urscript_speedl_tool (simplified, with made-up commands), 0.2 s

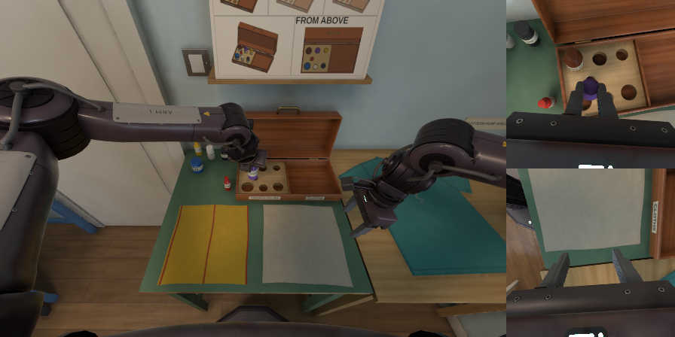R 269 485 239, -14 99 1, 5 0 100, 64. L -4 487 459, 13 85 51, 97 0 -25, 19. Base. Head 0 48. Camera 1432, 0 75 67, 100 0 0

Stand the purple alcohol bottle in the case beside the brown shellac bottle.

right: speedl(in_tool([-0.001, -0.002, -0.001, 0.00, 0.00, 0.00]), a=5)
right: rq_move(107)
left: speedl(in_tool([0.171, 0.079, 0.127, -0.04, 0.00, 0.07]), a=5)
left: rq_move(234)
set_base([0.000, 0.000, 0.00])
set_head([0.00, 0.00])
